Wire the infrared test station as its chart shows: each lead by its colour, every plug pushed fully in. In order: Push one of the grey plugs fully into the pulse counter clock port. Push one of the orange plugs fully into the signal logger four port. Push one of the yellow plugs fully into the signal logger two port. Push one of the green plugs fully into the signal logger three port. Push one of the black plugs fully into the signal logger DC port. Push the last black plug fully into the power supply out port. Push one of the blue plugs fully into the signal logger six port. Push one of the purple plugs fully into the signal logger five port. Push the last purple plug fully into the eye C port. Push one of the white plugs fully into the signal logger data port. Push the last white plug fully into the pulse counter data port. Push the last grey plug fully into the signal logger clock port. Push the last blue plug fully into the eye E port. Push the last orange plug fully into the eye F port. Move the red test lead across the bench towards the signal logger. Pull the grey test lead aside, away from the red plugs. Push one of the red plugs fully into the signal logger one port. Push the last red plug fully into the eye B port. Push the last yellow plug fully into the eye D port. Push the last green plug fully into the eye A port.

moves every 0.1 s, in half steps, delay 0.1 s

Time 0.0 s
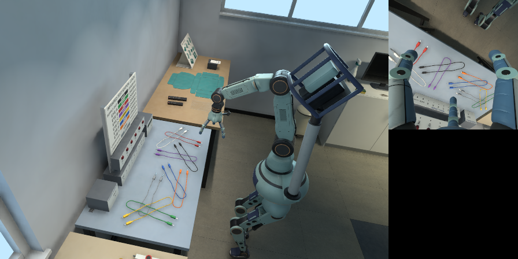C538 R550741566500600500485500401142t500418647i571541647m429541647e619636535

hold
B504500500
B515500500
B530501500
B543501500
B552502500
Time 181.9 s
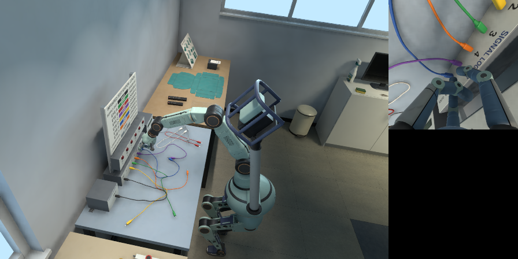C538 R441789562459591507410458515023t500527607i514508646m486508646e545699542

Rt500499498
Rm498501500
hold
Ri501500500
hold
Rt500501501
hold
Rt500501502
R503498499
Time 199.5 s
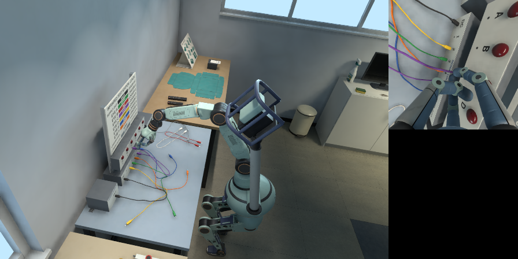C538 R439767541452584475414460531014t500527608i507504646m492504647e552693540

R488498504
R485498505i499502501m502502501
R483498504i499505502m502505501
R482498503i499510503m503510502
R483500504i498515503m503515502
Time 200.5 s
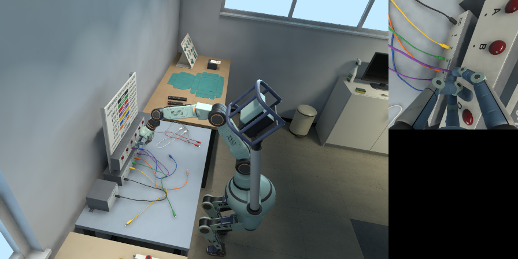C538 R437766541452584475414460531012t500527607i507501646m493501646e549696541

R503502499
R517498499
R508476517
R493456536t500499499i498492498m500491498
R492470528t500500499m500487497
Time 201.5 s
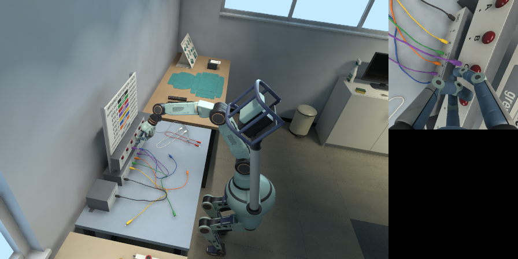C538 R438760546452584475414460531013t500527607i507504647m492503647e552694542

Rt500500497i507505499m493505499
Ri508505500m492505500
Ri507504500
Rm495503501
Rt500500501
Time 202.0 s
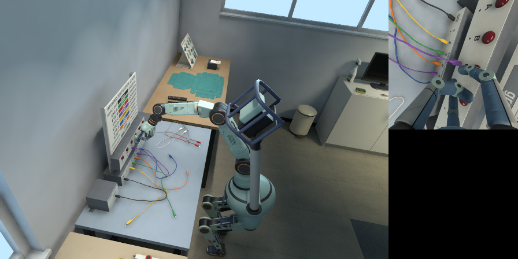C538 R438760546452584475414460531030t500527604i518510646m482510646e552694542

hold
Rt500500502
Rt500500502
Rt500500502
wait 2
R522496510498506496500
R544492524498514489500
R559496545496530481500
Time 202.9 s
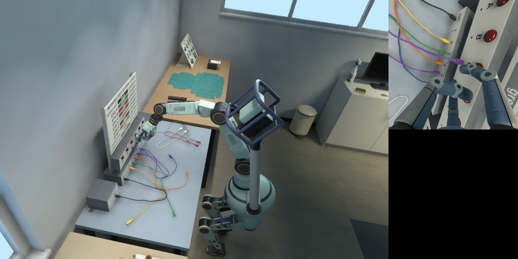C538 R441760548453585476414462534032t500527608i520511647m481511647e553693542

R563504564492544471500
R562510580494550468500
R558516587496550469500
R555518585497550472500
R553520588500552471500
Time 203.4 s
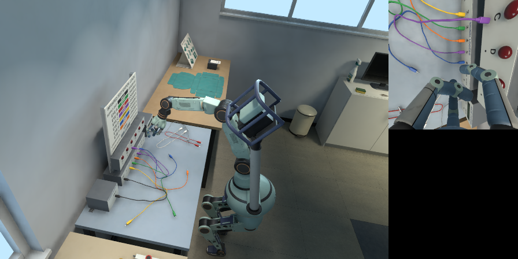C538 R457762565466593486427482565032t500527607i520511647m481511647e558690543

R551522590503552473500
R550526592505552474500
R549526593507552478500
R545528593509552479500
R545528593510554480500
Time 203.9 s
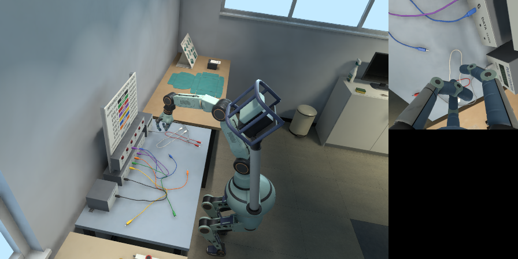C538 R473769592486599501468495595032t500527607i520511647m480511647e556692549

R543530592512554481500
R543532592515552484500
R543534592517552485500
R542536591519552486500
R542538591520552487500
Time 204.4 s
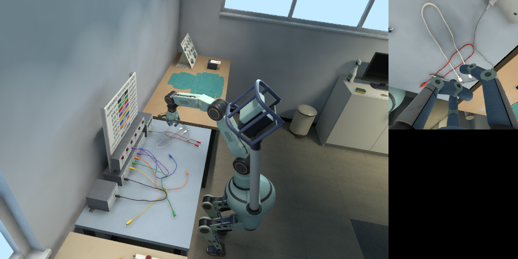C538 R486777617506599514516485598032t500527608i520511647m480511647e551698557

R540542590524552489500
R538544586524550492500
R533546574525544495500
R527544562525538495500
R517538540517524496500
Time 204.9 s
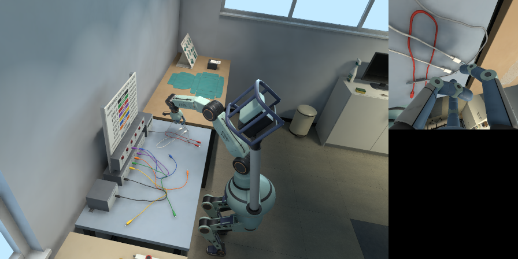C538 R497789640524593527555464575032t500527607i520511647m480511647e546707568

R509530520506510499500
R503518509
R501508503
hold
hold
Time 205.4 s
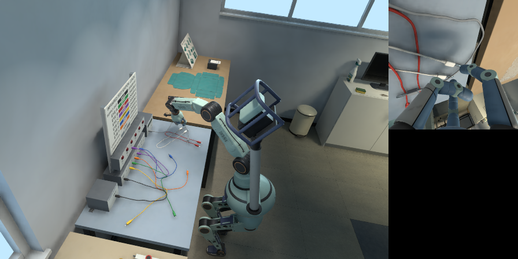C538 R499794645527592529560460569032t500527607i520511647m480511647e544711571

hold
hold
R494522494500498500500
R490544489500496500500
R494546491
R499536497
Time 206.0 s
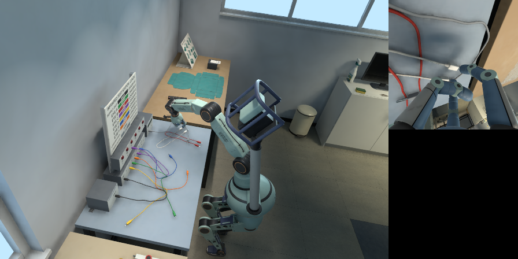C538 R498799643526592530559460570032t500527608i520511647m480511647e542712571

R500526500
R500518500
R500510500
R500506500
hold
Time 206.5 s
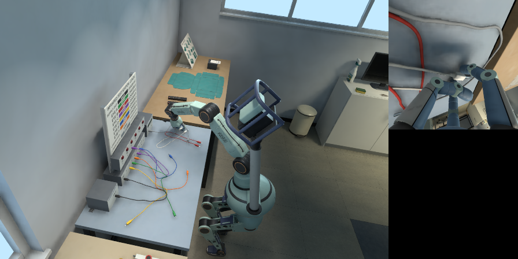C538 R497805643526592530559460570032t500527608i520512646m480511647e541714572

hold
R500500500500500500500i500499501
R500496500i501498501
hold
Ri500499500
Ri499501500
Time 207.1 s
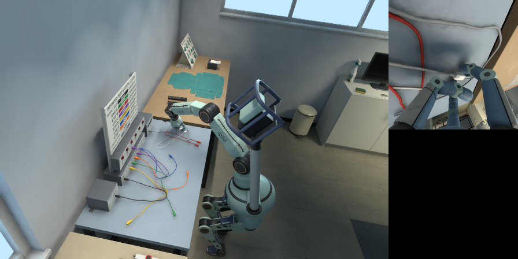C538 R497805643526592530559460570033t500527608i521510647m480511647e541714572

Ri499501499
Ri491496499m508495500
Ri487493495m512493496
Rm512493495
Ri487493494m513492493
Ri486494493m515493492
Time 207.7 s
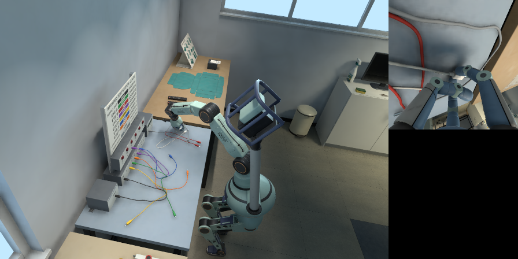C538 R497805643526592530559460570021t500527607i513506645m487506645e541714572

Ri486495493m516495491
Ri486497493m516498491
Ri486499493m516499492
hold
Rt500500498m515499493
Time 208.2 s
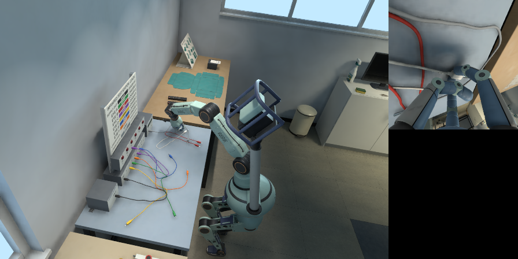C538 R497805643526592530559460570019t500527608i513502644m488503644e541714572

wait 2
R490494489
R482484476
R483464475500498500500
R486444477500496500500
R488430478496488500500
